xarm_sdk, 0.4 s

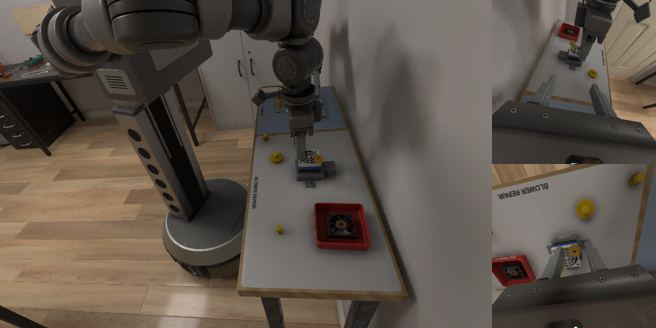R 546 -146 64, 0 0 -100, -39 92 0, 41. L 507 15 116, 30 -79 -53, -94 -35 0, 64. Base. Camera 693 -612 461, -41 63 -66, 89 43 -15
right.set_servo_cartesian([545.6, -146.4, 64.0, -179.8, -0.2, -156.9])
right.set_gripper_position(318)
left.set_servo_cartesian([507.5, 15.0, 115.6, 179.9, -58.0, -69.5])
left.set_gripper_position(494)
base.move(0.0, 0.0, 0.0)

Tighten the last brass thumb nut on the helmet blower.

right.set_servo_cartesian([542.2, -165.1, 116.7, -179.9, -0.2, -152.9])
right.set_gripper_position(429)
left.set_servo_cartesian([507.4, 14.9, 115.3, 179.7, -58.1, -69.3])
base.move(0.2, 0.0, 0.0)
